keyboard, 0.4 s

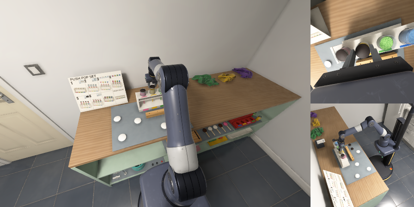R -24 517 704, -8 96 25, 95 1 30, 44. Base. Head -17 46. Camera 744, 0 72 70, 100 0 0

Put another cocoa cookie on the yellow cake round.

> f6 x3
